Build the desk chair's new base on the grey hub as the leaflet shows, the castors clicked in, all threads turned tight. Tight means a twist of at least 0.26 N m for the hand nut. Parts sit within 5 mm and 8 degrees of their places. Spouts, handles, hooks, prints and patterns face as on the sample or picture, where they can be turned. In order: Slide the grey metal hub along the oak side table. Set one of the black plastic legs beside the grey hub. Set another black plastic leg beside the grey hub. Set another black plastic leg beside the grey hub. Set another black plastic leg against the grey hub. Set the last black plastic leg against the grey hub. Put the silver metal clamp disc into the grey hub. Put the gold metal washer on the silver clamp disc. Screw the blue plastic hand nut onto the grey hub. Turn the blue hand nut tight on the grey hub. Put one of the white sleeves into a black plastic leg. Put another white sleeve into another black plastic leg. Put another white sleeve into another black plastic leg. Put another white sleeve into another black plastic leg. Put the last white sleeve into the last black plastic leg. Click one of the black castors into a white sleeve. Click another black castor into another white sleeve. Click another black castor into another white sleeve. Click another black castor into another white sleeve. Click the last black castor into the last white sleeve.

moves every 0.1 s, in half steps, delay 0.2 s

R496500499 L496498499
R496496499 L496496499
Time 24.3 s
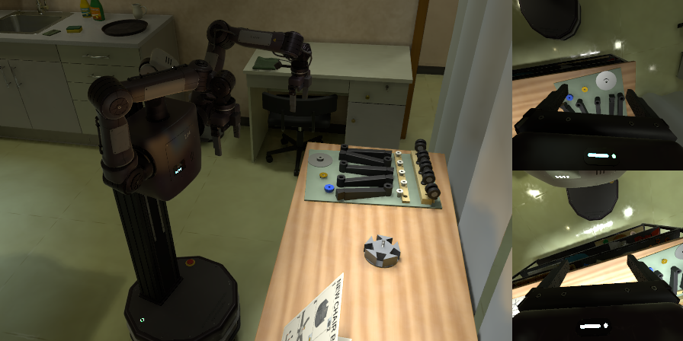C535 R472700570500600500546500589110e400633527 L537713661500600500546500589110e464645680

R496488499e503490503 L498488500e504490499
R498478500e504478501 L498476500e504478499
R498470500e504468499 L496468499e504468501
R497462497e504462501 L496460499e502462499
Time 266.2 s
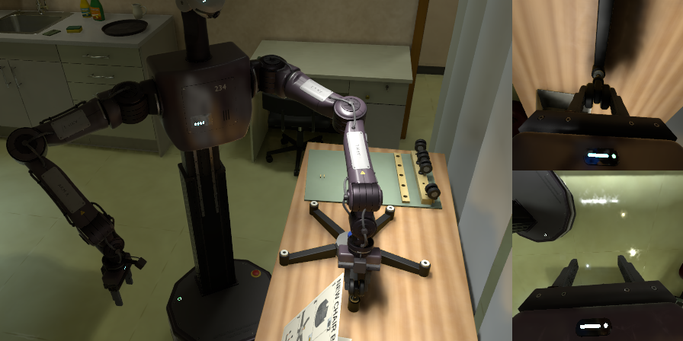C535 R387786492500600500485500401075e342660515 L562760468498599485599500485041e563665549

L499520504
L500518502
L500514502
L499512504
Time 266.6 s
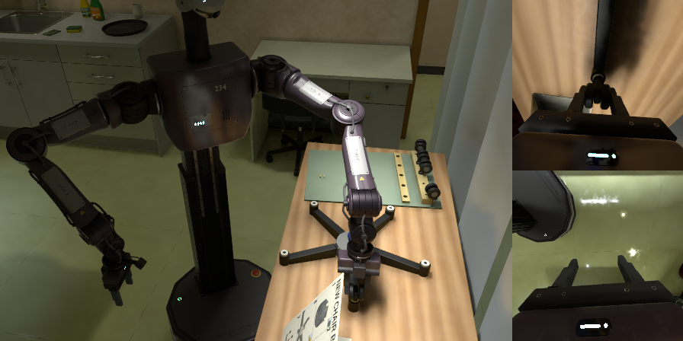C535 R387786492500600500485500401075e342660515 L562765468498599485599500485041e562667548

L501516504
L501522504
L501528504e490508491
L501532504
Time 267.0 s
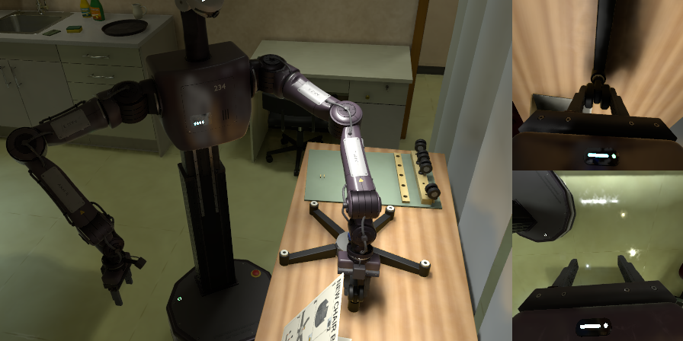C535 R387786493500600500485500401075e342660515 L562765468497599485599500485041e561668547

L501534504
hold
hold
L501518504
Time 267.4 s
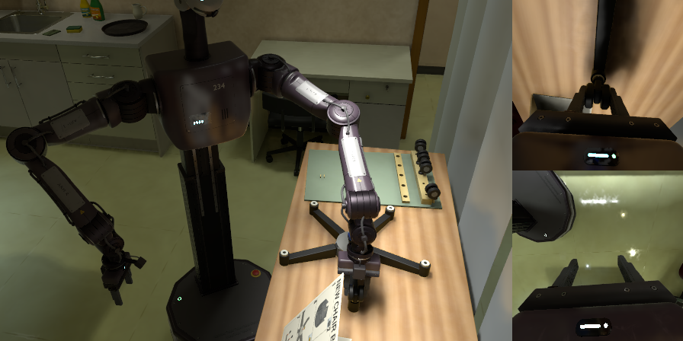C535 R387786493500600500485500401075e342660514 L562765468497599485599500485041e560667546

L501504504500500500511
L501500504
hold
hold
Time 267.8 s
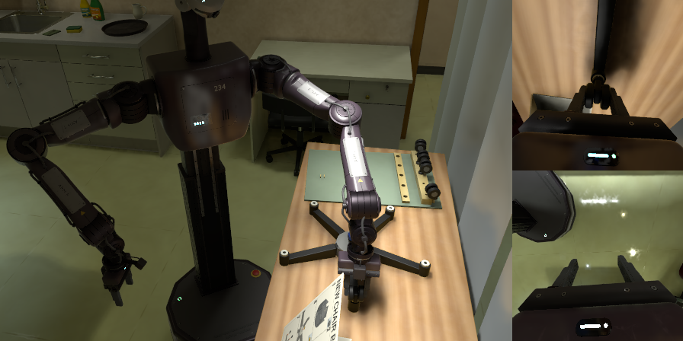C535 R387786492500600500485500401075e342660515 L562765468497599485599501485046e561667547

hold
hold
hold
hold
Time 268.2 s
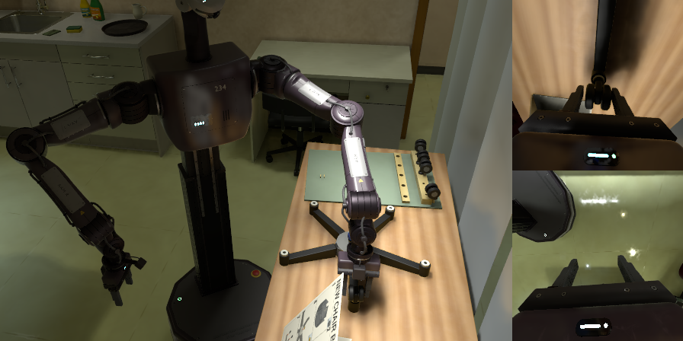C535 R387786492500600500485500401075e342660515 L562765468497599485599500485052e561667547

hold
L499484504
L499466504
L504446509498496500500
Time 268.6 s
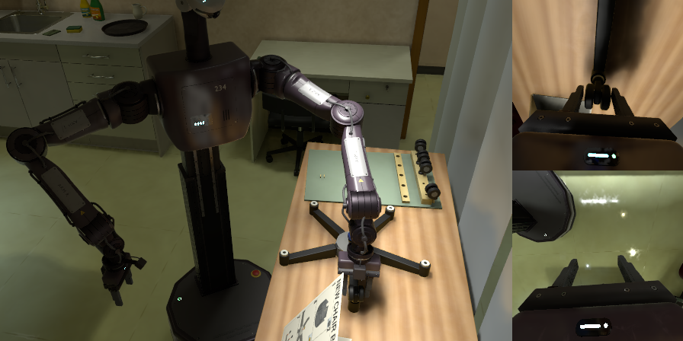C535 R387786492500600500485500401075e342660515 L562764468497599485599500485052e562666547

L511438521498492500500
L530454553498484500500
L546474581498476501500
L556488596498472501500e553488594
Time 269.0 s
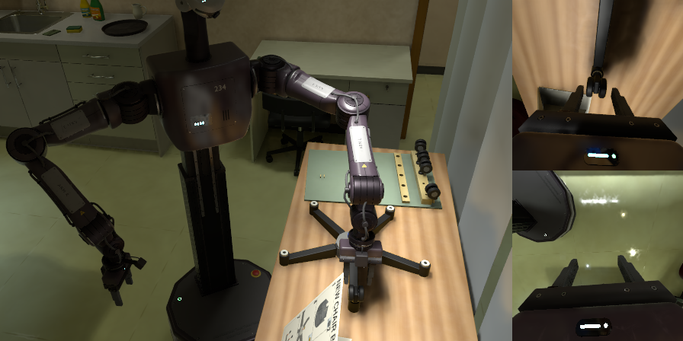C535 R387786492500600500485500401075e342660515 L565753473499599484600499492052e569661555

L558494599498472501500
L554498598498474500500
L554500596498474500500
L554500596498472500500
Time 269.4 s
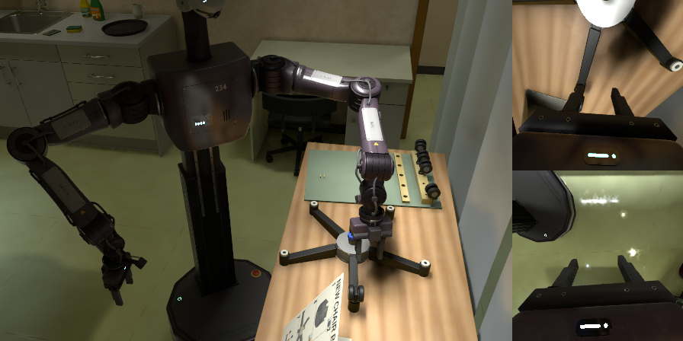C535 R387786492500600500485500401075e342660515 L577751494503598482599500513052e580659577

L556500596498472500500
L556500598496474499500
L556498598496474499500
L554498596498472500500
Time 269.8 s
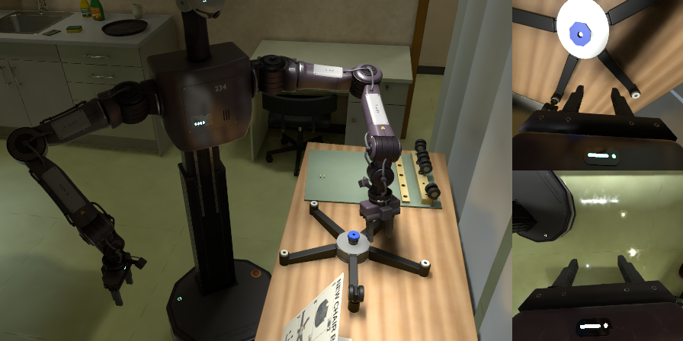C535 R387786492500600500485500401075e342660515 L590751515507598481594500533052e583657598

L554500596498472500500
L554500596498474500500
L554500598498474500500
L554500596497474497500
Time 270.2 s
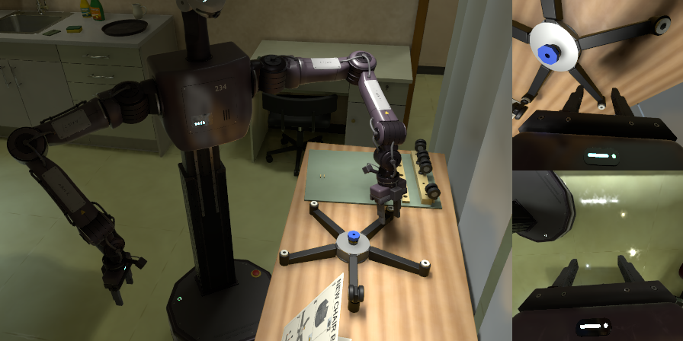C535 R387786492500600500485500401075e342660515 L603751536512597481585500552052e581654616

L556502598499472498500
L556502598499472498500
L554504598499474498500e477490550
L554504598499474498500e479494542
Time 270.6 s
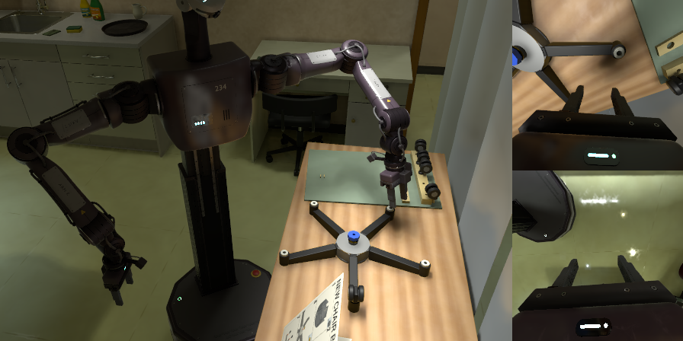C535 R387786492500600500485500401075e342660515 L615752557517597482573500569052e577650630

L554504596499472498500e479492536
L554504596499472498500
L554506598499474498500
L556504598499474498500
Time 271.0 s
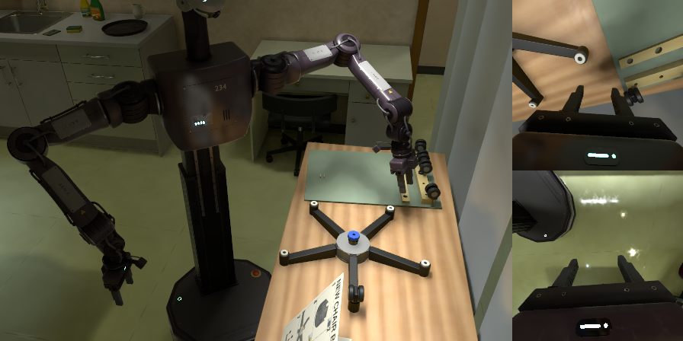C535 R387786492500600500485500401075e342660515 L628753578522596485557500582052e572648638

L554504598499472498500
L554504598499472496500
L553504600499472496500
L552504596499474498500
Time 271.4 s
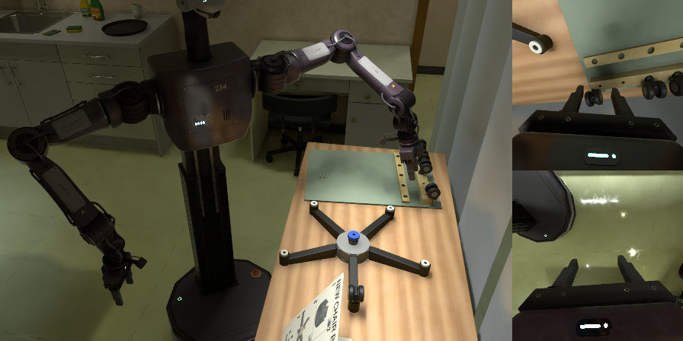C535 R387786492500600500485500401075e342660515 L641755599526596489538500592052e570647641

L548504588499476498500e505512495
L541502576501480496500
L532500562501484496500
L520500542500488498500
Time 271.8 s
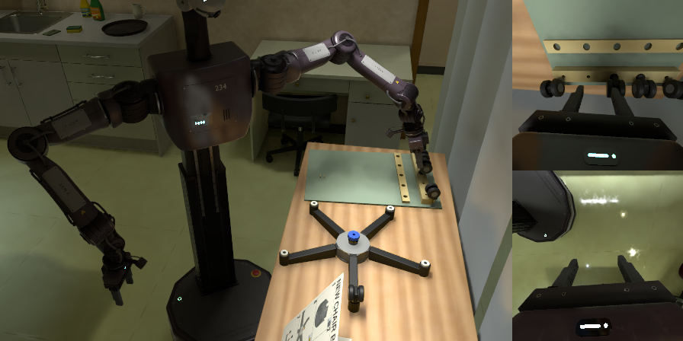C535 R388785492500600500485500401075e342660515 L652756618530595493521500598052e570648641

L511498523500492500500
L503498511
hold
hold
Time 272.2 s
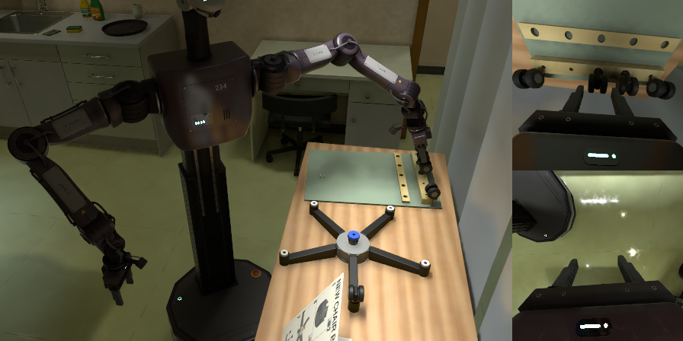C535 R388786492500600500485500401075e342660515 L656756625530595495515500599052e571649639

hold
hold
L496498499
L494498499
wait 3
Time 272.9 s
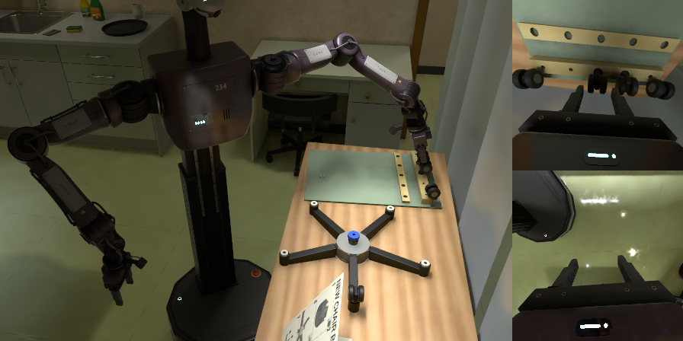C535 R387786492500600500485500401075e342660515 L655756624530595496515500599052e571649639

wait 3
L502510499
L509524498
L513540497
L515548498
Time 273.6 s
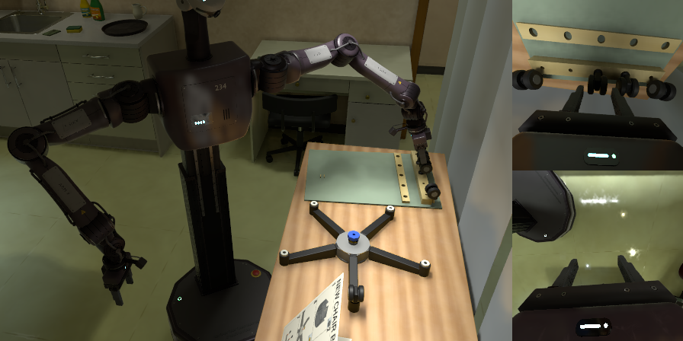C535 R387786492500600500485500401075e342660515 L656759624530595496515500599052e573650637

L513540499
L508526502
L501510502
L498500501
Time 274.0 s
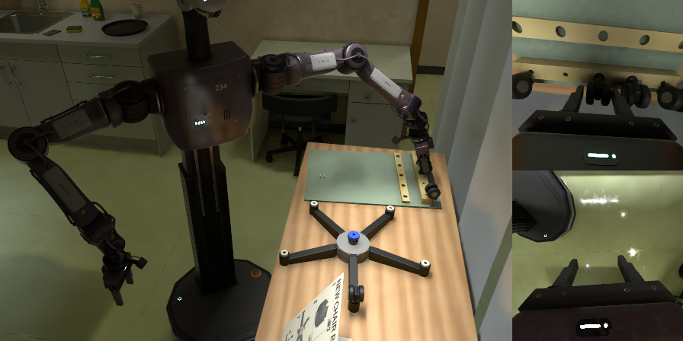C535 R388786492500600500485500401075e342660515 L659768623530595496515500599052e578654628

hold
L498498501498500500460
L498498501500500500460
L498498501500500500460
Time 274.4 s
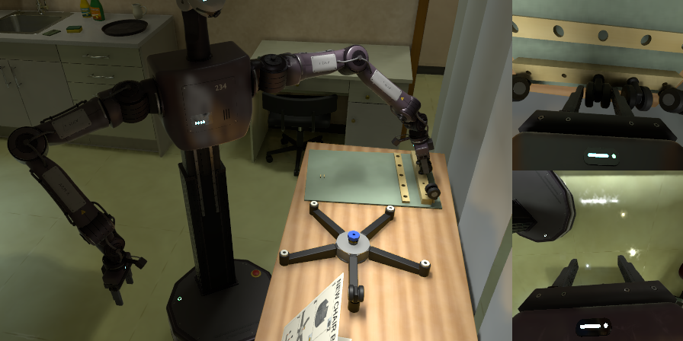C535 R387786492500600500485500401075e342660515 L659769624531595495515500599052e578654627

hold
L498496501500500500460
hold
hold
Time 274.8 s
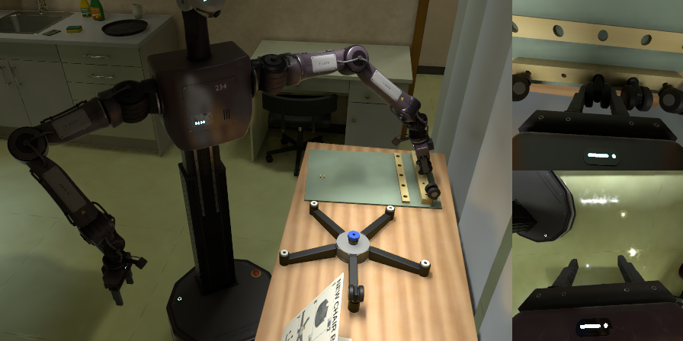C535 R388786492500600500485500401075e342660515 L659769624530595495515500599041e578654627

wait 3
L496482501
L496466499
L496448491e486478532
L492434475500502498500
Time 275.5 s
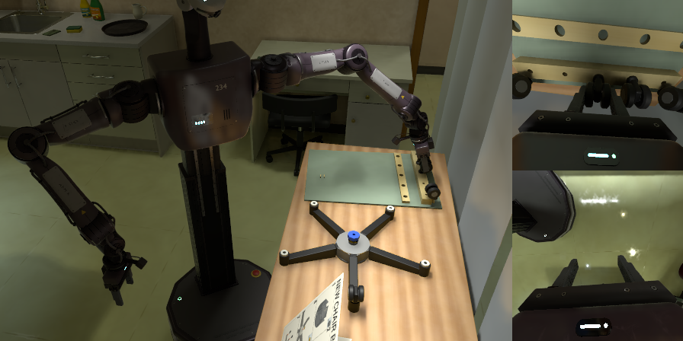C535 R388786492500600500485500401075e342660515 L659765624530595495515500599041e576653630

L486428449500506500500
L482430423498508500500
L478444408500508500500
L477458402500506500500
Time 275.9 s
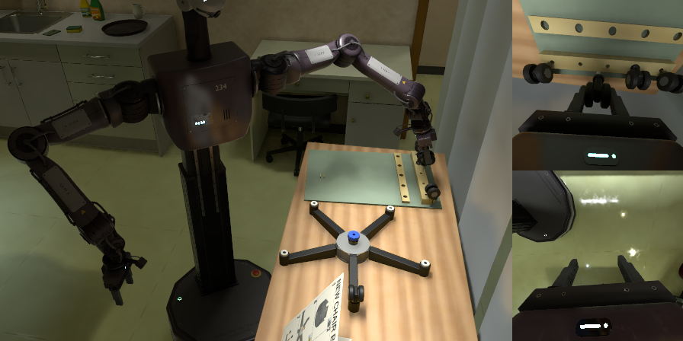C535 R387786492500600500485500401075e342660515 L657751613531595494518500598041e572648637

L477472395500506500500
L475482393500508500500
L473490392500508500500
L473496392498508500500
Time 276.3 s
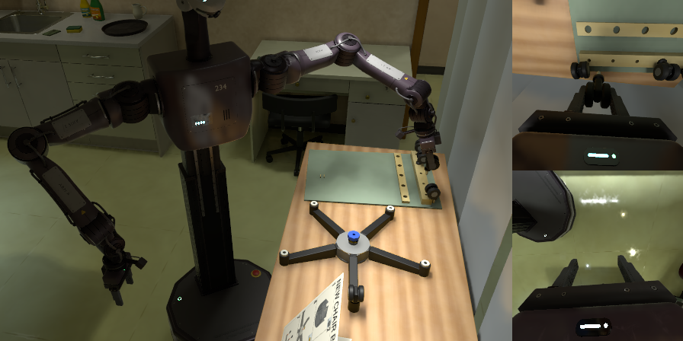C535 R388786492500600500485500401075e342660515 L652744590530595493524500597041e574648634

L473498392498506500500
L473500394500506500500
L473504394500508500500
L475508393500508500500
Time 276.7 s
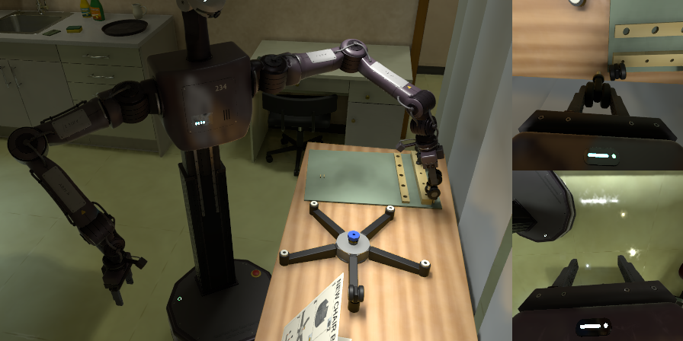C535 R387786492500600500485500401075e342660515 L646744567530595491529500596041e579651625

L475512395500508500500
L475516395498508500500
L474518397498508500500e512520418
L474518397500506500500e509516407
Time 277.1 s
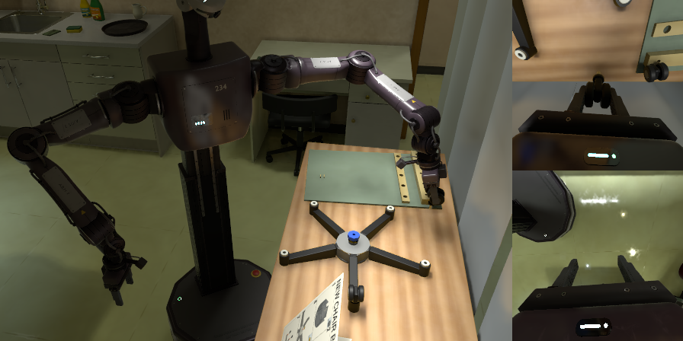C535 R387786492500600500485500401075e342660515 L641748543529595489535500594041e582656610

L475518395500506500500e501520405
L475518395500508500500e493524405
L473520401500508500500e485522403
L476520405499506498500e480522406
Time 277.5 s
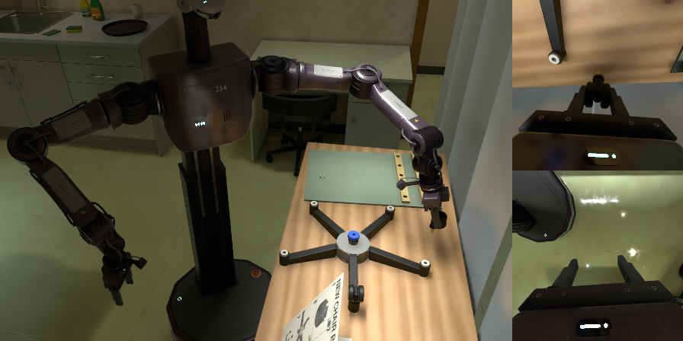C535 R387785492500600500485500401075e342660515 L635752519528595488540500592041e583660590

L479516419499506498500
L482510438
L489504460500504500500
L493502478
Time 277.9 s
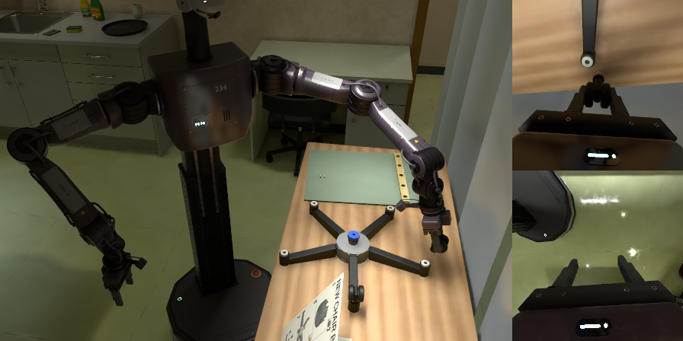C535 R387786492500600500485500401075e342660515 L631756501528595486543500590041e578664573

L496500491
hold
hold
hold
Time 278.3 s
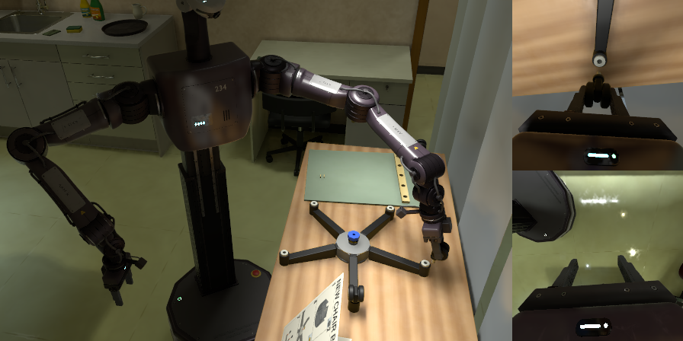C535 R387786492500600500485500401075e342660515 L630757497528595486545500589041e576665569

hold
L499498504
hold
hold
L499496504
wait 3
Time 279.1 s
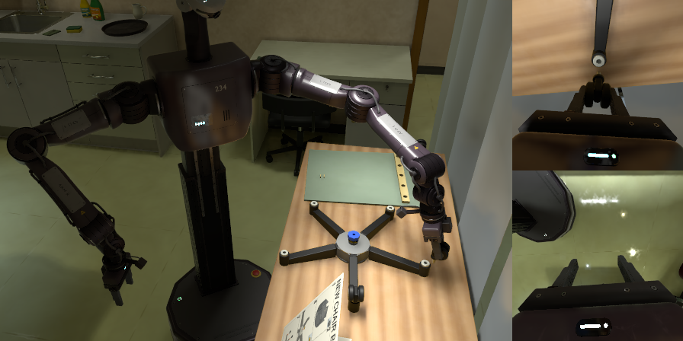C535 R387786492500600500485500401075e342660515 L630757498528595486545500590041e576665569

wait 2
L482498508
L468500515
L472502514
L484506508
L493510504500500502500
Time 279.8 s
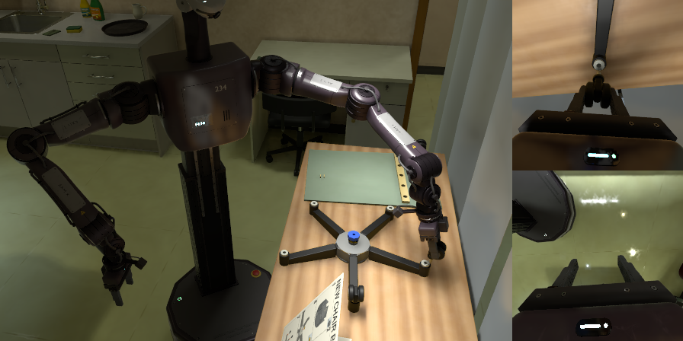C535 R387786492500600500485500401075e342660515 L626757499528595486545500590041e578665574

L498514501
L500520500
L500522502
L497520503
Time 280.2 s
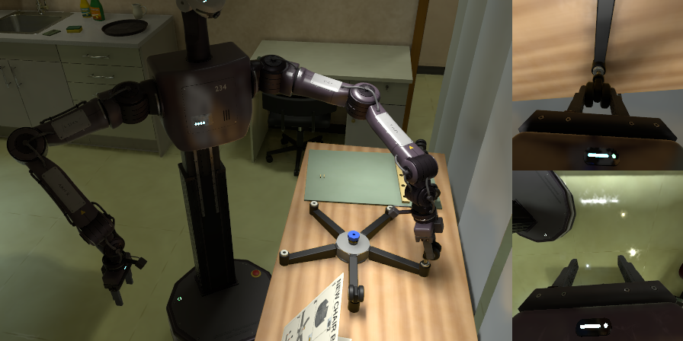C535 R387786492500600500485500401075e342660515 L625760500527595486545500590041e578667573

L497516503
L498512501
L498510501
L499512504
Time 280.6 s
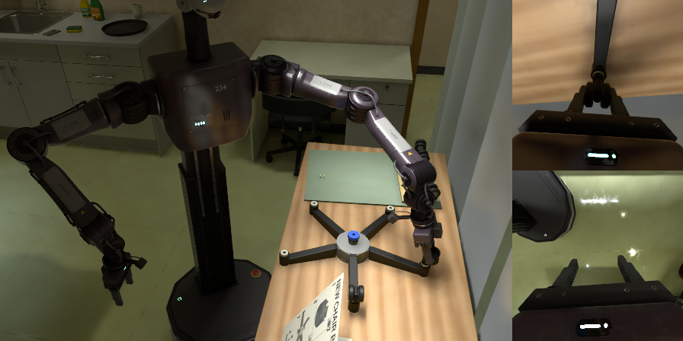C535 R387786492500600500485500401075e342660515 L625765500527595486545500590041e577669572

L499518504
L499522504
L499526504
L499528504
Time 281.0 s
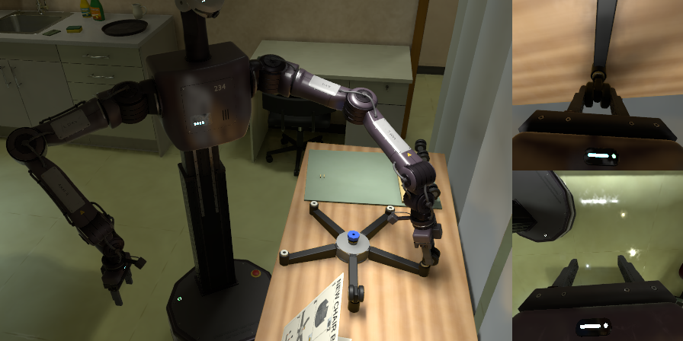C535 R387786492500600500485500401075e342660515 L625765500528595486545500590041e576669570

hold
hold
L499514504
L499502504500500500511
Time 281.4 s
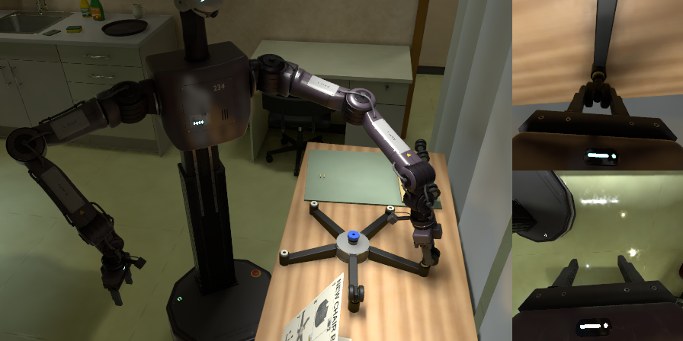C535 R387786493500600500485500401075e342660515 L625765500528595486545500590041e576669570

L499500504
hold
hold
hold
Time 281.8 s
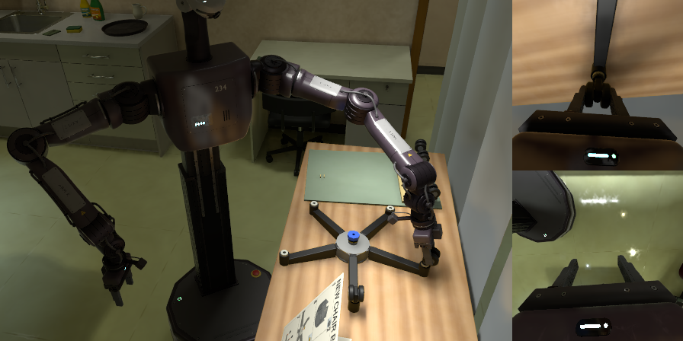C535 R387786492500600500485500401075e342660515 L625765500527595486545500589051e577669571

hold
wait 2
L498484501
L499468504
L500450506500498500500e508474510
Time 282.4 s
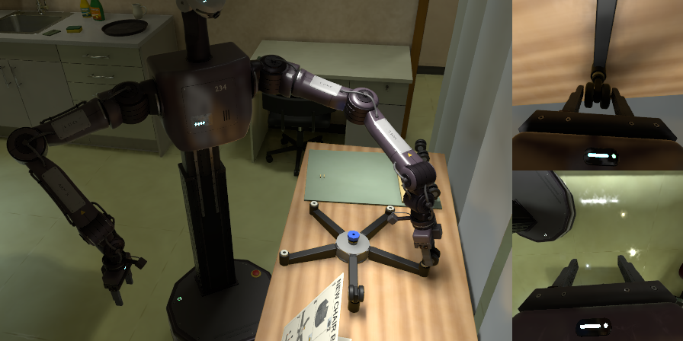C535 R387786492500600500485500401075e342660515 L625765500527595486545500589052e577668572

L502440517500496502500e512470517
L513448548501490504500e515474539
L523466580501486504500e517480556
L531482598501486504500
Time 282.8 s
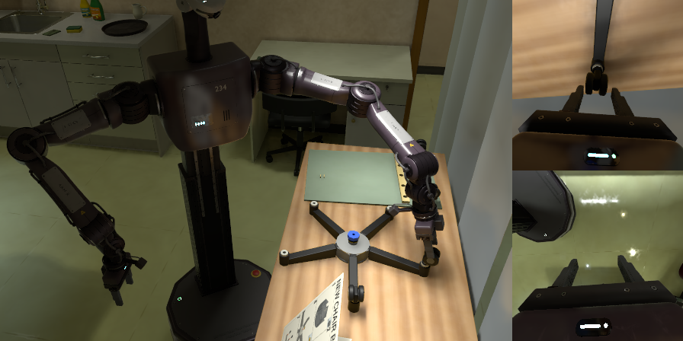C535 R387786492500600500485500401075e342660515 L626754502527595487542501591052e580662579

L534492603503486505500
L532498603503484505500
L531498600501484504500
R498500500 L530502602501486504500
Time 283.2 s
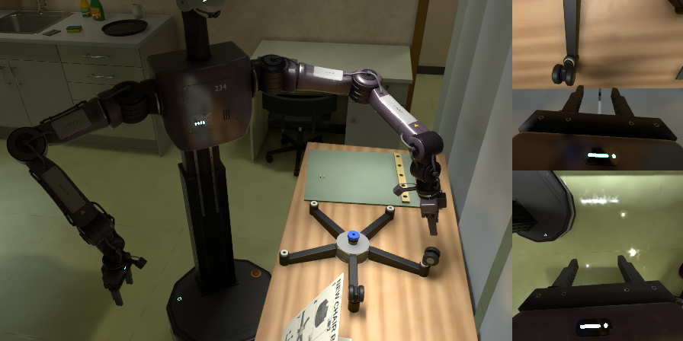C535 R387786493500600500485500401075e342660515 L633751523525596491532500595052e583660594

L530504602501486504500
L530504602501484504500
L530506602500484506500
L531508600500486506500
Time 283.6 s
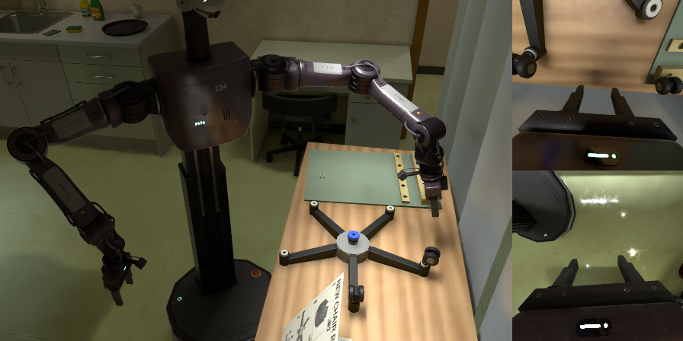C535 R387786492500600500485500401075e342660515 L640752546523597495521500598052e583658606

L531508600501486504500
L530510596501486504500
L527508591501486504500
L522506576501488504500
